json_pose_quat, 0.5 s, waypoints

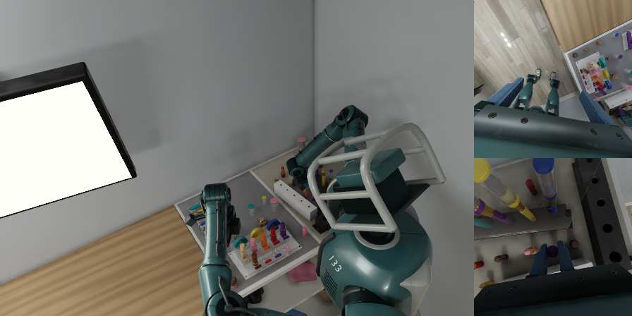R 187 -598 84, -35 -29 -89, -64 77 0, 19. L 415 -39 385, 0 0 -100, 0 -100 0, 110. Base. Camera 156 614 1253, 22 -75 -62, -98 -18 -13
{"right": {"position": [0.187, -0.598, 0.084], "rotation": [0.222, 0.333, -0.913, 0.081], "gripper": 0.019}, "left": {"position": [0.415, -0.039, 0.385], "rotation": [0.000, -1.000, 0.000, 0.000], "gripper": 0.110}, "base": [0.000, 0.000, 0.000]}

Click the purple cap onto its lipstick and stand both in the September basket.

{"right": {"position": [0.186, -0.491, 0.130], "rotation": [0.210, 0.437, -0.868, 0.104], "gripper": 0.015}, "left": {"position": [0.415, -0.038, 0.385]}}
